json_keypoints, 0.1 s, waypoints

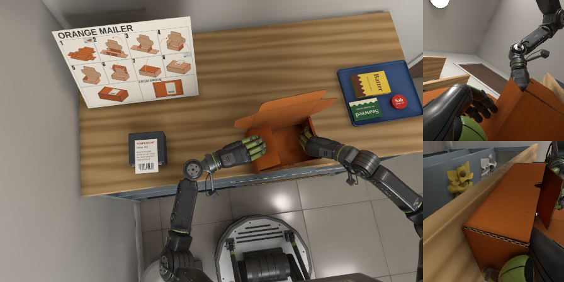R 530 -140 27, 77 -7 -64, -1 99 -12, 3, tips 18 41 123, 21 59 124, 5 59 124, -13 59 121, -27 60 109. L 496 76 82, 40 -74 -54, 14 63 -77, 49, tips 15 -15 124, 21 -80 126, 4 -78 125, -13 -79 122, -28 -81 109. Base. Camera 309 257 1026, 24 -4 -97, -13 -99 1
{"right": {"points": [438.4, -131.8, 103.5, 530.6, -152.1, 28.5, 530.4, -128.7, 25.7], "thumb": [18.2, 40.7, 122.9], "index": [21.5, 59.1, 124.4], "middle": [4.6, 59.3, 124.3], "ring": [-12.6, 58.9, 120.6], "little": [-27.1, 60.4, 108.7]}, "left": {"points": [448.9, 165.1, 146.8, 501.3, 97.4, 55.9, 491.6, 54.1, 108.6], "thumb": [14.7, -15.1, 124.4], "index": [21.0, -79.8, 125.6], "middle": [4.0, -78.3, 125.0], "ring": [-12.9, -78.8, 121.5], "little": [-27.8, -80.9, 109.1]}, "base": [0.0, 0.0, 0.000]}

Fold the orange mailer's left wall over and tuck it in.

{"right": {"points": [435.9, -132.1, 91.0, 529.4, -151.4, 17.6, 529.4, -131.5, 15.0], "thumb": [20.2, 74.4, 103.2], "index": [20.1, 40.4, 116.4], "middle": [4.7, 50.9, 119.7], "ring": [-12.3, 57.0, 119.8], "little": [-27.2, 61.1, 108.7]}, "left": {"points": [448.1, 156.8, 152.1, 501.2, 96.6, 56.6, 489.8, 49.4, 104.2], "thumb": [14.8, -15.3, 124.4], "index": [22.0, -76.8, 124.6], "middle": [4.0, -78.1, 124.9], "ring": [-13.0, -78.6, 121.5], "little": [-27.0, -80.7, 109.1]}, "base": [0.1, 0.2, 0.001]}
